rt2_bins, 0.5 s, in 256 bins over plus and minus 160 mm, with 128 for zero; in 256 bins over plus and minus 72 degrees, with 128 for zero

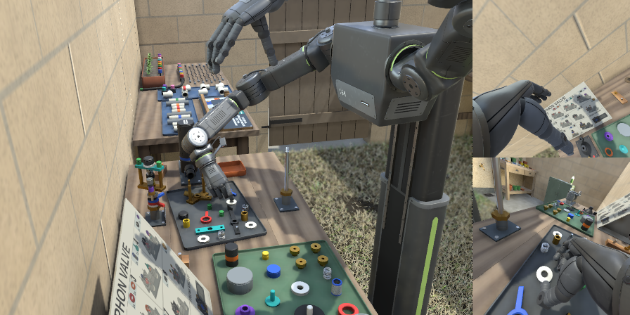R 450 -130 878, -38 0 -93, -1 100 0, 27, tips 13 12 91, 13 67 92, 5 37 62, -8 34 56, -18 33 50. L 542 340 1383, 0 0 -100, -100 0 0, 81, tips 13 10 103, 18 -89 104, 3 -90 105, -11 -90 102, -24 -88 86. Base. Camera 745 993 1522, -25 -88 -40, -96 28 -3

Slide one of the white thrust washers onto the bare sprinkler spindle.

0 126 129 115 128 128 128 168 128 128 128 128 128 128 128 128 128 128 128 128 128 128 128 128 128 128 128 128 128 0 128 128 128 128 128 128 128 128 128 128 128 128 128 128 128 128 128 128
